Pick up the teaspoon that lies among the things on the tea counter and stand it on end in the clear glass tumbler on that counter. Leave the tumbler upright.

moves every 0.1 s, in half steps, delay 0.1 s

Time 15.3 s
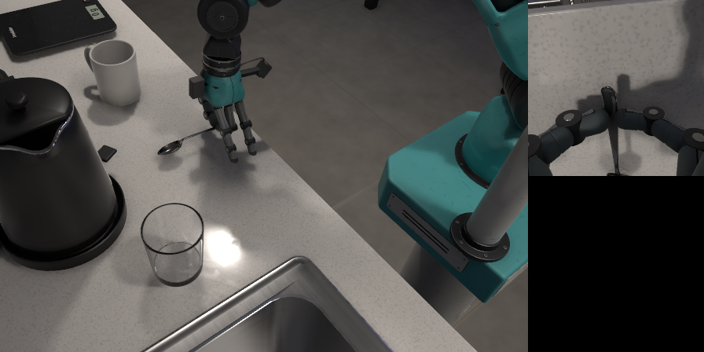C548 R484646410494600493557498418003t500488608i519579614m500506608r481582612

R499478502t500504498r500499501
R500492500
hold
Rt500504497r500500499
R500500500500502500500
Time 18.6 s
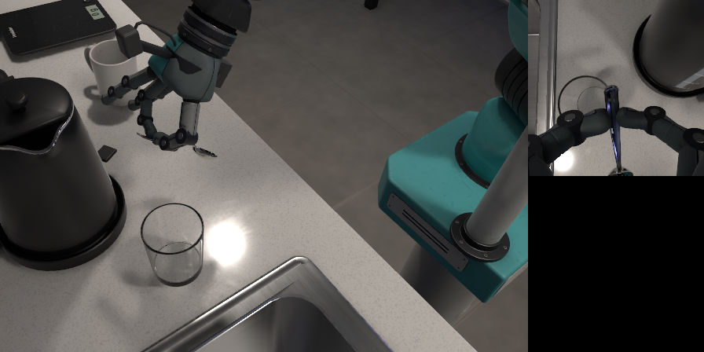C548 R468601355450580467444500583003t500489607i519579614m500507610r481578615

R477496464493564521500t500504498i500498501m500493496r500503498
R481500470496554518500i500497502m500492495r500502498
R482502472498536519500t500505497i500496502r500501499
R483502475498520519500i500496502m500491494
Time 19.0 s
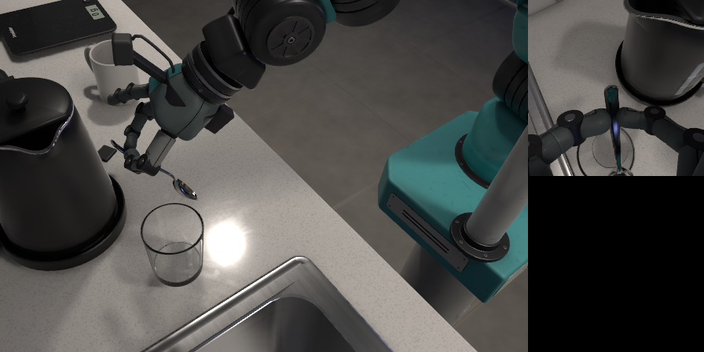C548 R463600348429570490486501599003t500489607i519577615m500507610r481579615

R489502486499508513500t500506497i500496502m500490494r500496502
Ri500497502m500489493r500495503
Rt500507496m500488492r500494504
R500502500502500501500i500497502m500487491r500494503
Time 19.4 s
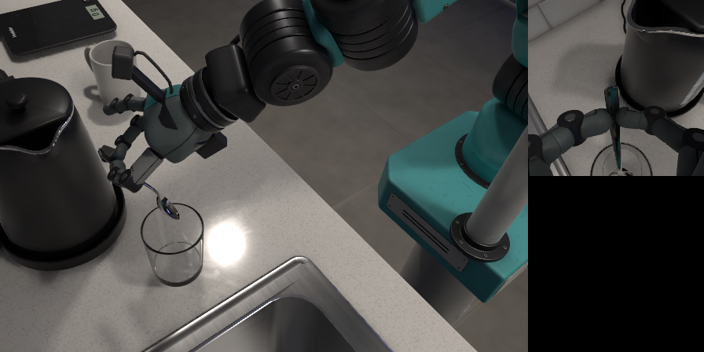C548 R461600345423563496495501600003t500489607i519573618m500507610r481576616

Rt500508495i500496502r500494503
Ri500496502m500486490r500495502
R500502500i500496502r500496502
R500516500
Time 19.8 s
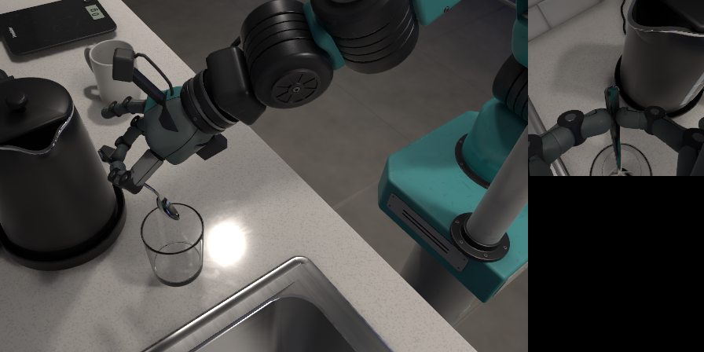C548 R461600345422563496495500600003t500489607i519569620m500507610r481569620

R502532501
R504546500
R506552501498500499500
R504556500
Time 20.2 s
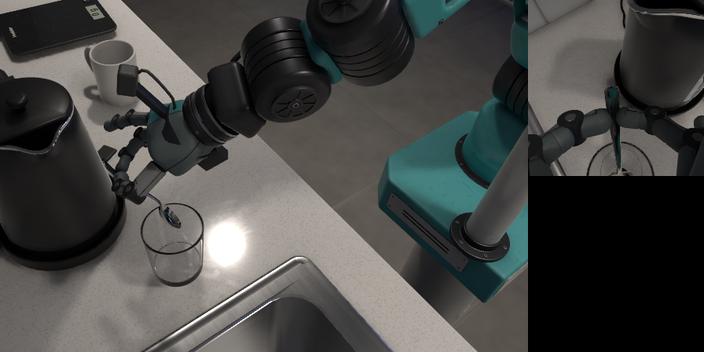C548 R461606345422563496495500600003t500489607i519567621m500507610r481566621

R506556501
R507552499
R504546500
R504538502
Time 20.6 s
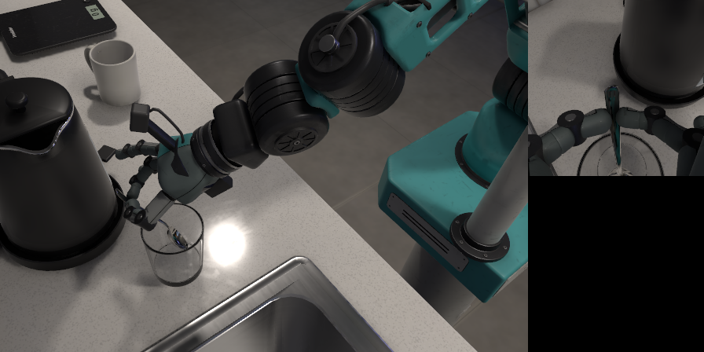C548 R462616345423563496495501600003t500489607i519566621m500507610r481566621

R504530502
R502520501
R500516500
hold
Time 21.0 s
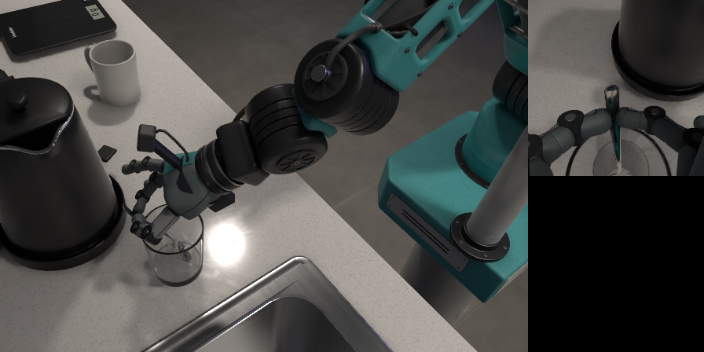C548 R463623345422563496495501600003t500489607i519566621m500507610r481566621

Ri500499501m500485489r500499501
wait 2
Rt500504498m500492495
Rt500501500i500500499m500499500r500501499
Rt500499500m500501500
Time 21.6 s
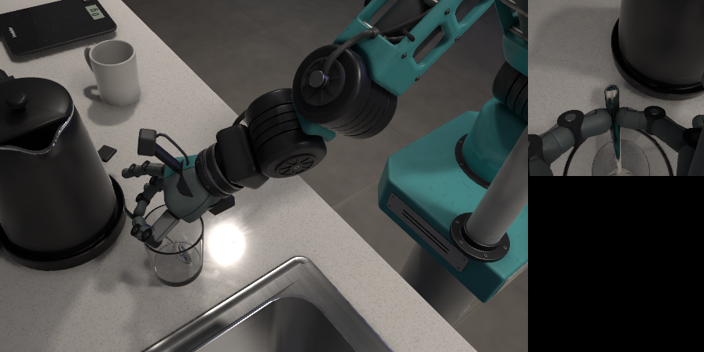C548 R463625345422563496495500600003t500489607i519566622m500507610r481566622

hold
Rt500498500i500501500m500502500
Rt500497500i500505498m500504500r500505498
Rt500494500i500509495m500508499r500508496
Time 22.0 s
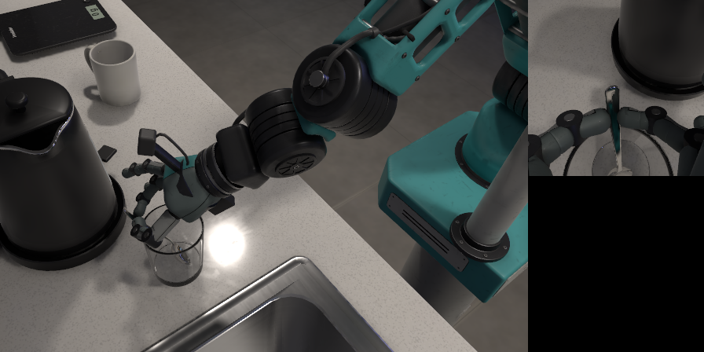C548 R463625345422563496495500600005t500488607i519566621m500508610r481566621

Rt500492500i500513492m500509499r500511493
Rt500494501i500513491r500511493
Rt500498500i500511493r500510493
Ri500507495r500507495
